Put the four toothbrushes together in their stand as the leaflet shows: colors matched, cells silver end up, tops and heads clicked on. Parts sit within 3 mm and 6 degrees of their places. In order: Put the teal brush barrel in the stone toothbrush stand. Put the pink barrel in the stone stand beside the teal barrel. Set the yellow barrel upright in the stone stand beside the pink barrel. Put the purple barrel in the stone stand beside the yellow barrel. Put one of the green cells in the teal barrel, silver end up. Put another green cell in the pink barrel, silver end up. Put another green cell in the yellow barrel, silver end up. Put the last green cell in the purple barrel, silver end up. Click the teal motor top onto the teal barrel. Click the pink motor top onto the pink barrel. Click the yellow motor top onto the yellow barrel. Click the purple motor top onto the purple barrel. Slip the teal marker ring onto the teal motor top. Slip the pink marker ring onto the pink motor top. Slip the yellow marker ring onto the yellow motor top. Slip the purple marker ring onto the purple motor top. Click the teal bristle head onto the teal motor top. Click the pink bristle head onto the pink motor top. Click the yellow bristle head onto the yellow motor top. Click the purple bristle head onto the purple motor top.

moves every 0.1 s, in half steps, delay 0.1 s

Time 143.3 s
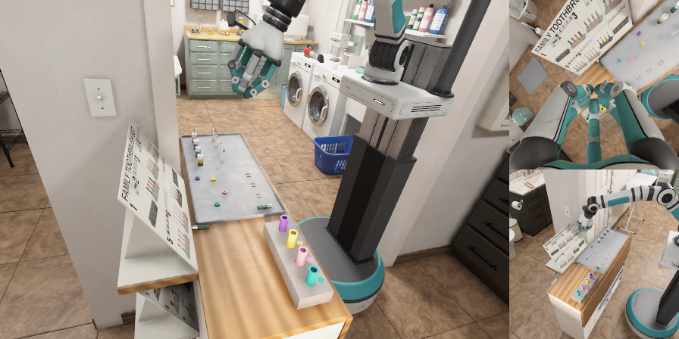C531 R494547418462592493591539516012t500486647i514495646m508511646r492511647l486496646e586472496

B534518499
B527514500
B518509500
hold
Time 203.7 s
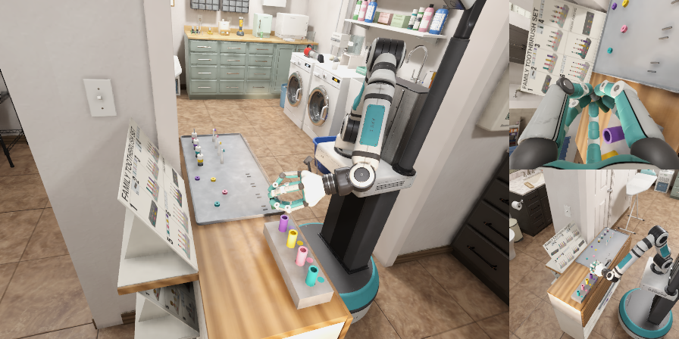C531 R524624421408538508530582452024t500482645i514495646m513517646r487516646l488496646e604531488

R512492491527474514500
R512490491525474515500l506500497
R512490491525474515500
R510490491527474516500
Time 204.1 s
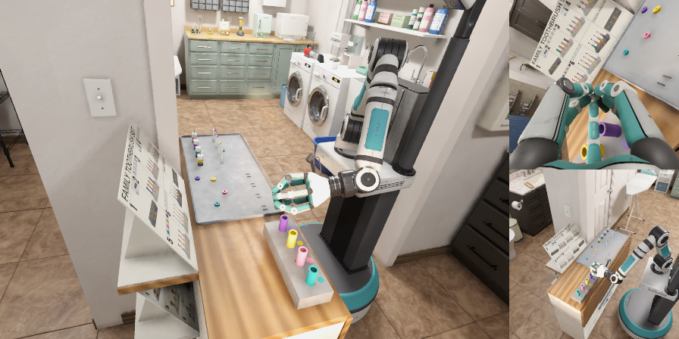C531 R527622418404526494526594478024t500482645i514495646m513517646r487516646l488496646e605531489

R512490491527474516500
R511490489527474516500
R511490489525476519500
R513488487525476519500
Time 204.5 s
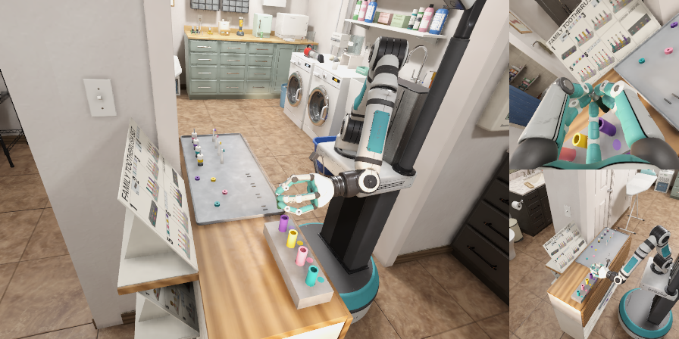C531 R529620415403517481517599500024t500482645i514495646m513517646r487516646l488496646e606530489

R515488485525474519500
R515486485523474521500i496500498
R515488483523476521500
R517492481523476521500
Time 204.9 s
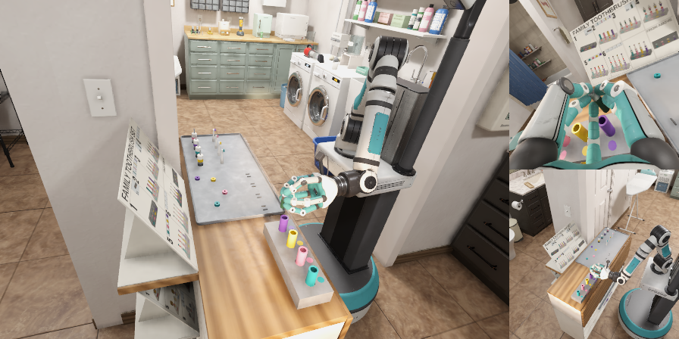C531 R533617410407506463497597523024t500482645i514495646m513517646r487516646l488496646e606530490

R515502485521478517500
R511512489519484513500
R506514496510492507500t500501499
R502512500
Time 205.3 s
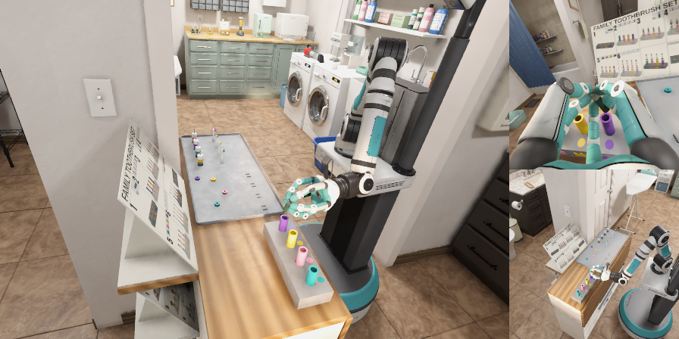C531 R536619407412502453485593534024t500482645i514495646m513517646r487516646l488496646e605531489

R500506502
hold
hold
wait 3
R500508502500498500500t500501500
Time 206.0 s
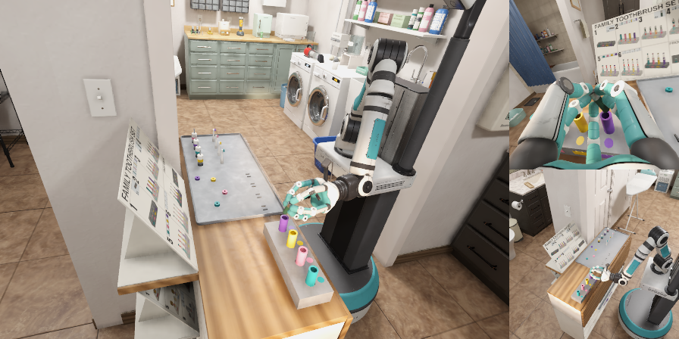C531 R536620407412502453484593534024t500483645i514496646m513517646r487516646l488496646e605531488

R498516502
R498516502
R500510502
R500506502
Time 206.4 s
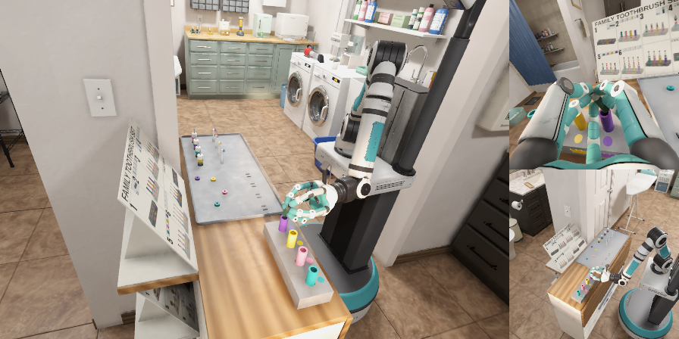C531 R535623407412502452484593534024t500483645i514496646m513517646r487516646l488496646e604533485

R502502502
R502502500
R504502498l505501497
R504502498498500500500
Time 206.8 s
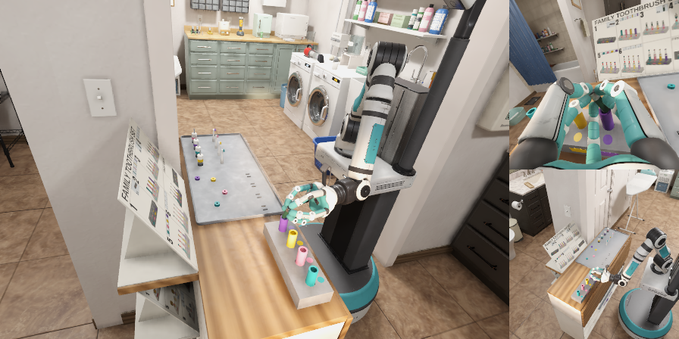C531 R535624406412502452484593534024t500483645i514496646m513517646r487516646l488496646e604533484

R502500500496500498500m496499498
R500500502490500495500
R498500508481500491500
R497502512475500487500
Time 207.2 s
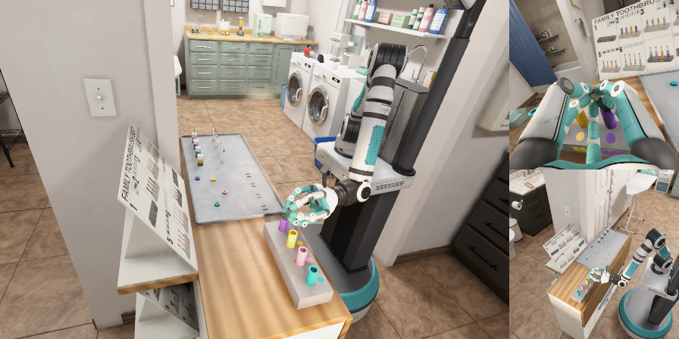C531 R536625406412502452486594530024t500483645i514496646m513517646r487516646l488496646e604534483

R495504512473500486500
R495506512473500486500
R497506512477500489500
R498504508488500493500
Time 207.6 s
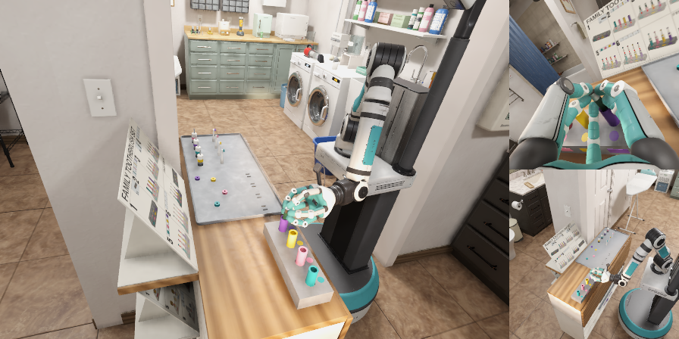C531 R535626408413502452496599511024t500483645i514496646m513517646r487516646l488496646e603534483

Rm496499499
Ri495500498
hold
Ri496500498m497499499r502500499l504500498
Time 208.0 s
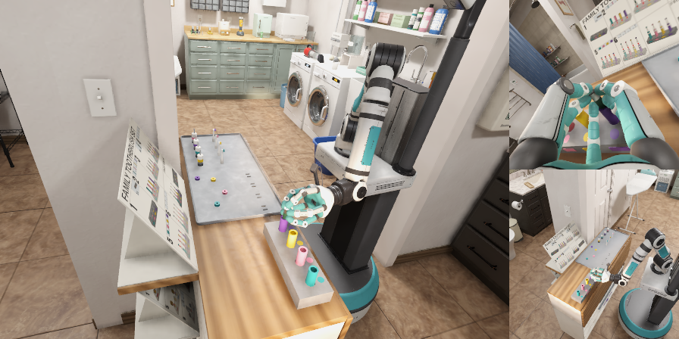C531 R534627409413503451500600506024t500483645i514496646m513517646r487516646l488496646e602534483

Ri499500500m499500500r501500500l501500500
Rt500499500i501500500m500501500r500501500l499500500
Rr500501500
Rt500498500i501499500m501501500r499501500
Ri501499500m501501500r499501500l499499500
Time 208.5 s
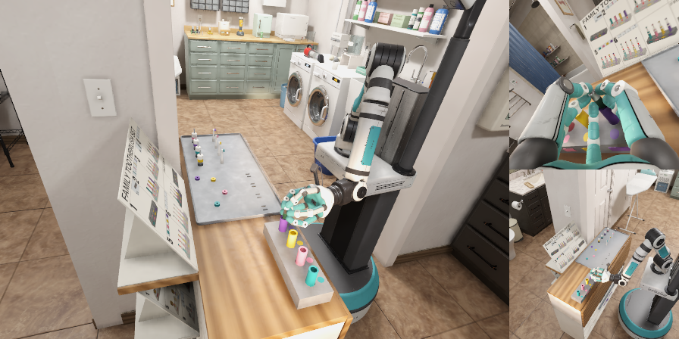C531 R534627409413503452500600506026t500482645i515496646m514518646r486517646l487497646e602534483

Rt500497500i503498500m502503500r498503500l497498500
Rt500493501i509497500m504506500r496506500l491497500
Rt500492501i511496500m504507500r496507500l487496500
Rt500493501r496507501l489496501
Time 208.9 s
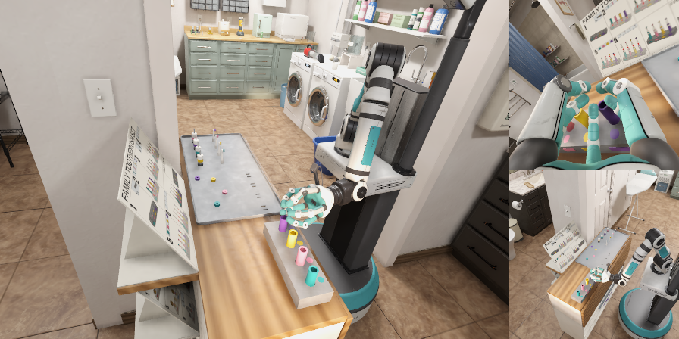C531 R534627409413503452500600506035t500477646i520494646m517521646r484520646l482495646e602534483

Rm502504501r497506501
Rm501503501r499504501
Rr500501500l498499500
R500494502m500501500r501499500
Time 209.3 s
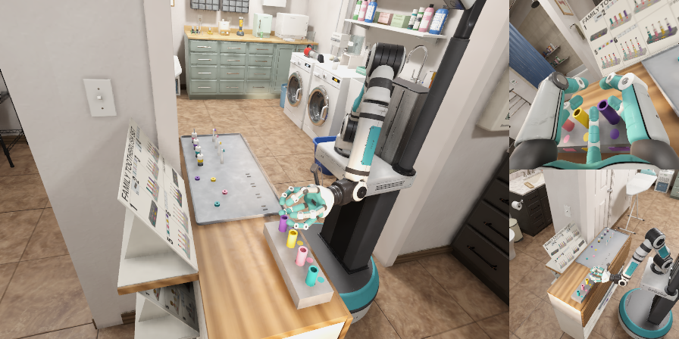C531 R534627409413503452500600506046t500472646i527491646m519526647r481527647l473491647e602534483

R502488504i501500500
R506470506
R510454507m499499500r501499500
R508446508r501499500
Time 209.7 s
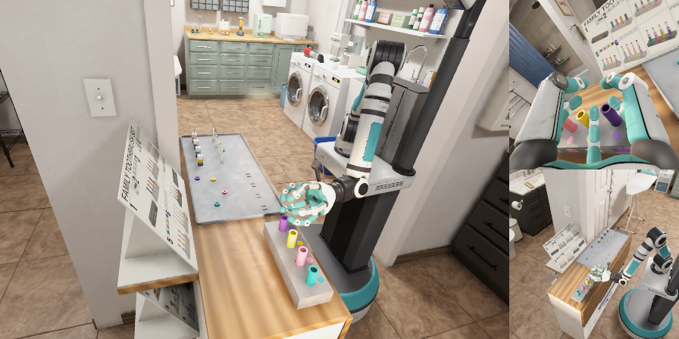C531 R535623409413503452500600506046t500472646i527491646m519527647r481525646l472491646e603532486

R506448506m499498500r501498500
R504464502m498498500
R502482502r501499500
R500492502m499498500
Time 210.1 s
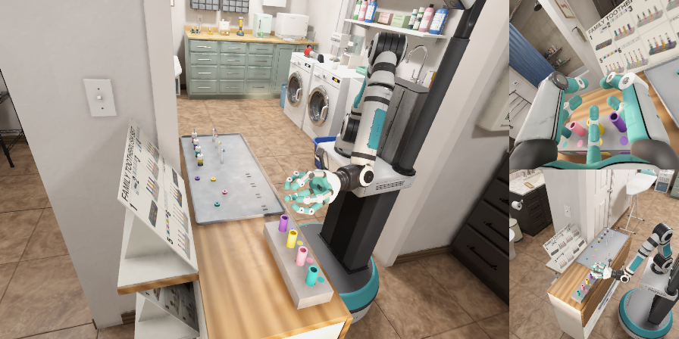C531 R536613410413503452500600506043t500472646i528491646m517525647r482524646l472491646e607528496

hold
hold
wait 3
R500494502
R500484502e500488496
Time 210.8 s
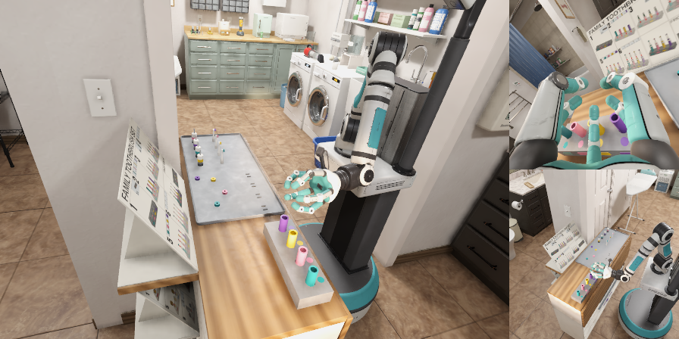C531 R536613410413503452500600506042t500472646i528491646m517523647r483524646l472491646e607527496

R500474502e498476494
R500466502498500500500e498468492
R500460502e500462498
R500450502e502458504
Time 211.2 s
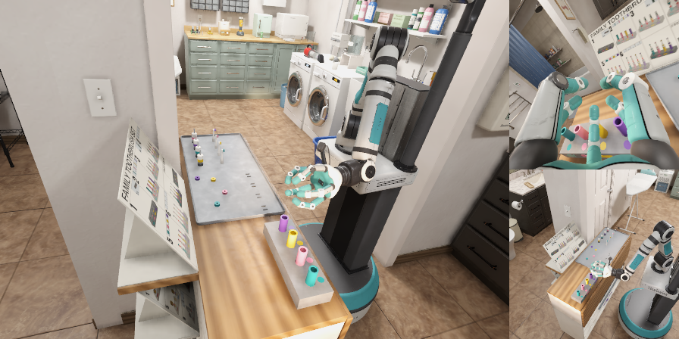C531 R536608410413502452500600506042t500472646i528491646m517523647r483524646l472491646e607523496

R500448504e502456506
R500452504e502458502
R500456502e500460500
R500456502e500460498
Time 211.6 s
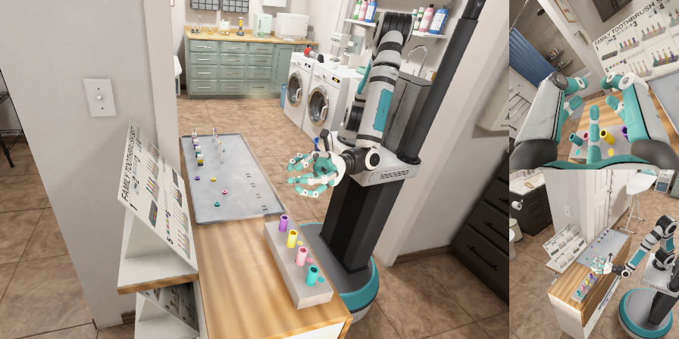C531 R536596410413502452500600506042t500472646i528491646m517523647r483524646l472491646e607511497

R500456502e500458498
R502456502e500458498
R502456502e500460498
R500458504e500460498
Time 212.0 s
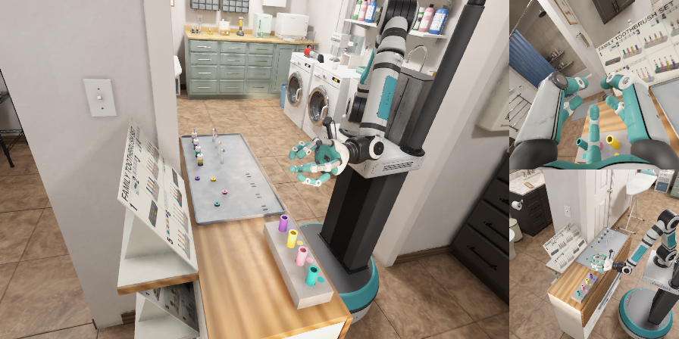C531 R536588410413502452500600506042t500472646i528491646m517523647r483524646l472491646e607504497

R500458504e500460498
R500458502e500460496
R500458502e500460496
R500458502e500460498
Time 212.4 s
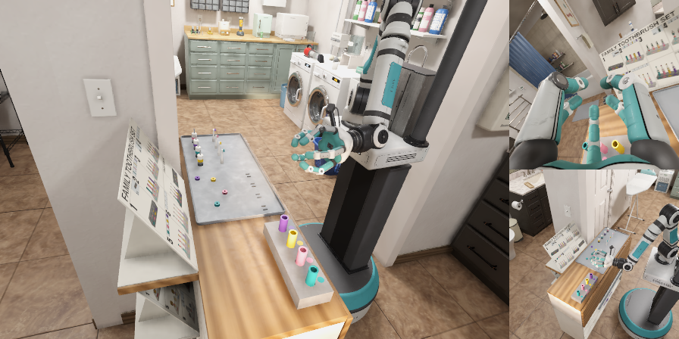C531 R536579410413502452500600505042t500472646i528491646m517523647r483524646l472491646e607494497

R500456504e500460500
R500456504e500460498
R500456502e500460498
R500458502e500462496
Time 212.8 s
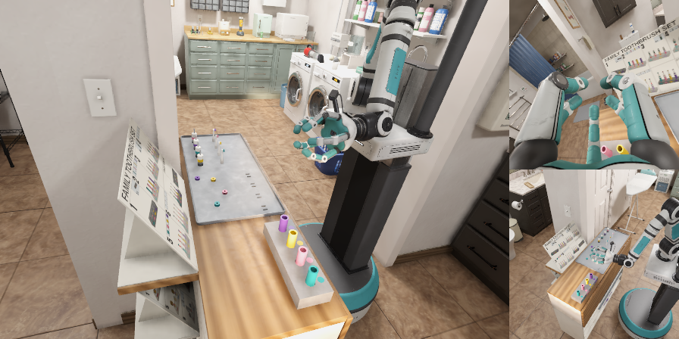C531 R536570410413502452500600505042t500472646i528491646m517523647r483524646l472491646e607485497

R500460502e500462496
R500460504e500462496
R500458504e500460498
R502460504e500460496
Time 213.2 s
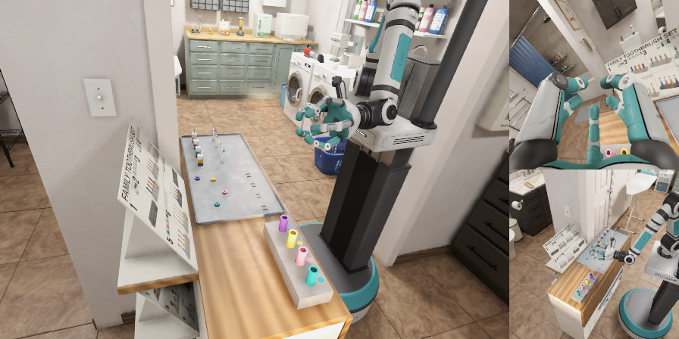C531 R536561410413502452500600505042t500472646i528491646m517523647r483524646l472491646e607476497

R502466502e497464490
R500476502e497472488
R500486502e498484492
hold
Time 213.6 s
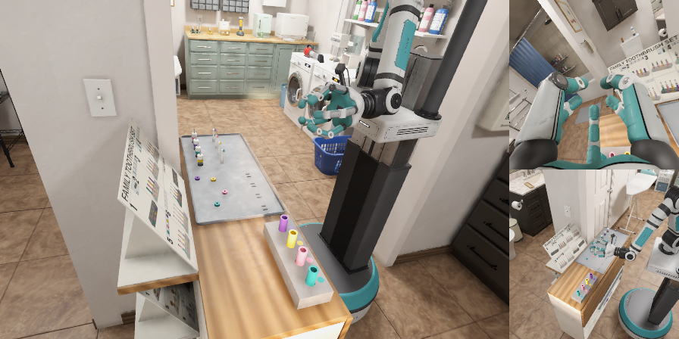C531 R536554410413502452500600505042t500472646i528491646m517523647r483524646l472491646e607468496

hold
R496498508500502500500t500501500m499499500l501500500
R491504515502504498500i499500500r501499500
R478516533504512494500t500503499i496501499m497496498r503496498l505502498
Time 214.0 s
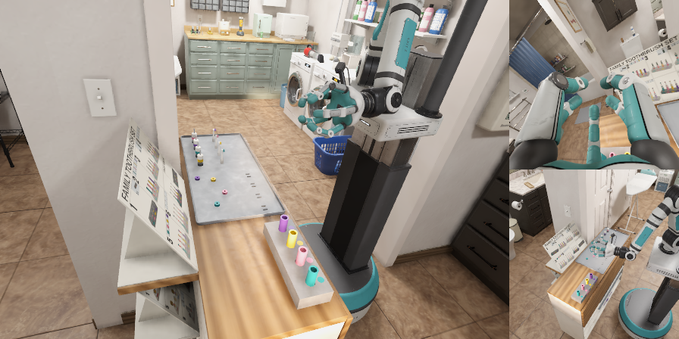C531 R536554410412502452500600506041t500472646i528491646m517523647r483524646l472491646e606468495

R463528552504522492500t500501500i498501500m499499500r501498500l502501500
R452538567503532488500t500503499i497501499m497496499r502497499l504502499
R444542573503540484500t500499501i501500501m501501501r499501501l499500501
R443546578501544480500i501500501
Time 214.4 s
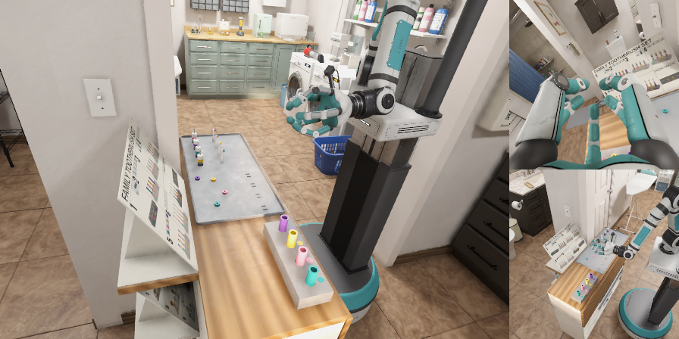C531 R526561422405511470509599508035t500474646i525492646m515520646r485521646l476492646e603469493

R443546580497548478500i501500501r499501501
R443544578495552476500
R442542576491552477500
R444542571487554477500
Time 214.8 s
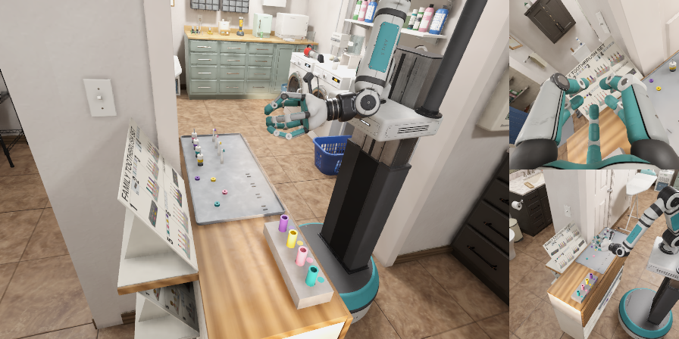C531 R513572440404527505527596499038t500473647i526492647m516522647r484522647l475492646e597472489

R448540569485554477500
R450536565481554479500
R452534563479552479500
R452534563477550481500
